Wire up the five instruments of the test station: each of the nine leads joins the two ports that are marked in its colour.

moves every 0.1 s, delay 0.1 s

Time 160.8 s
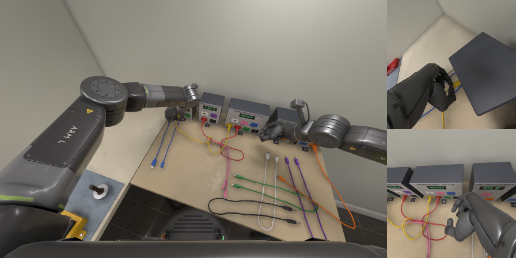C552 R567618331433574505544534583008t517530607i518564608m506544574r490540566l478539559e635551249 L477640373508600501594493467000t516462607i519447609m507455562r490457556l478458551e444558314 E500550

L502498508
L502498509
L502498511
L503498512
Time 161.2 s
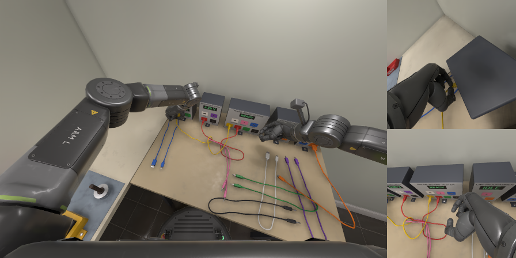C552 R567618332433574505544534583008t517530607i518564608m506544574r490540566l478539559e635551250 L477640375508600500594493467000t515461607i519447609m507455562r490457556l478458551e447559315 E500550

L503498512
L503498511
L502499510
L501499506
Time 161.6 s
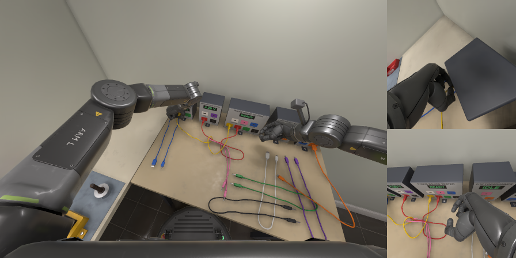C552 R567618332433574505544534583008t517530607i518564608m506544574r490540566l478539559e635551250 L478640377508600500594493468000t514461607i519447609m507455562r490457556l478458551e449560315 E500550

L499499502
L499499501
hold
hold
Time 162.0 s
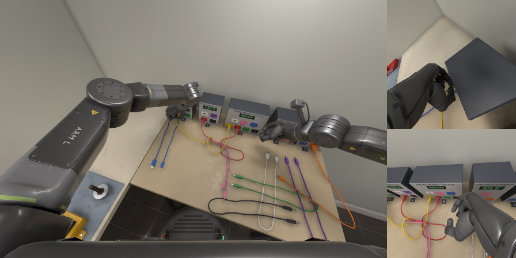C552 R567618331433574505544534583008t517530607i518564608m506544574r490540566l478539559e635551249 L477640375508600501594493467000t514461607i519447609m507455562r490457556l478458551e446559314 E500550

hold
R500499500500502499500t500501499i500498499 L499499500t505487492i503512491m500500501r500500501
R501499499500506499500t501508497i501492497m500500498r500500498l500500499 L499499498t504495496i501504495m500501505r500501502l501502502
R502498498500511498500t500502499i500498499m500500501r500500499l501500500 Lt503505499i500493498m500503507r500501505l501502506
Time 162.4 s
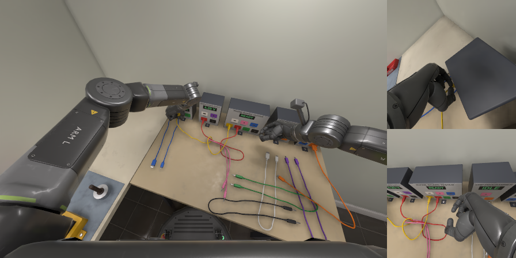C552 R567618331434574507547534581004t518533606i518561607m506544573r490540566l478539559e635551249 L477640374508600501594493467000t515462606i519447608m507455564r490457557l478458552e446559314 E500550

R503497497500515497500t500507497i501493497m500500499r500500498l501500499 L498498498t502508501i499490499m500501509r500502505l501502507
R504497497500518496500t499497502i499502502m500500501r500500501l500500501 L497494497t501510502i498489501
R504497497499519496500t500497502 L496488495t500505501i499494501m500499505r500500502l500501503
R504497497499519496500t500496502 L493479492502502499500i500499501r500500502
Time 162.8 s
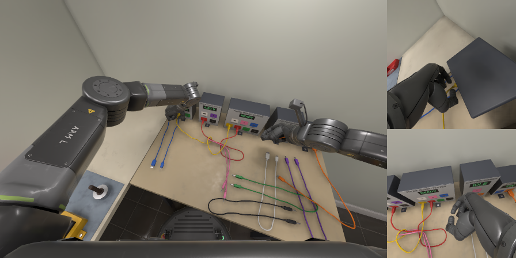C552 R570618331441578522567532567002t517534606i518560608m506543574r490540566l478539559e635551250 L476638373508600501594493467009t518470607i518436608m507456573r490459562l479461559e444557314 E500550

R504497497499519496500 L490473490503506497500i500501500r500500502
R503497497499519496500 L485477492505513494500r500500502
R503497497498519496500 L482485495507519490500r500500502
R503498498497519496500e494493523 L480490496508523488500
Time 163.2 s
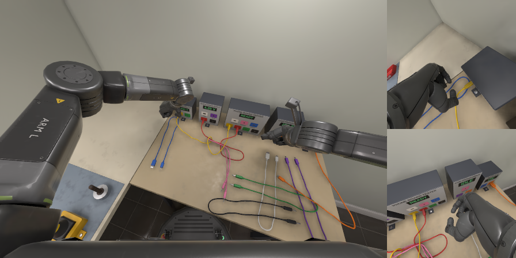C552 R572617331454581535584529545004t518533606i518561608m506543574r490540566l478539559e633551256 L471629371517598506586488451009t518470607i518436608m507456575r490459565l479461559e427547313 E500550

R503497498497519497500 L480490497507523487500r500501501
R504497498498519497500 L480490497506523486500
R504498497497519497500 L480490497505523486500
R504498497497520497500 L480490497503523486500
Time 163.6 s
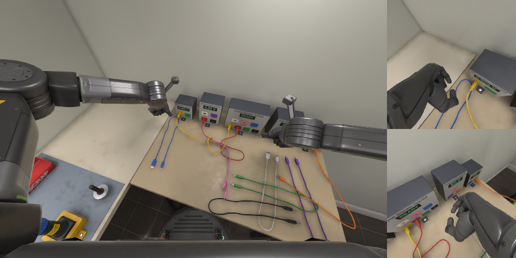C552 R575617330468584543595526520004t518533606i518561608m506543574r490540566l478539559e630549266 L465625370537593506562480424008t518470607i518436608m507456575r490460566l479461559e404545304 E500550

R503498496497519497500 L480490498502523485500
R502499495497518498500 L480490499501522485500
R502500494496518498500 L480490499500521485500
R502501492496519498500 L482490500499519487500
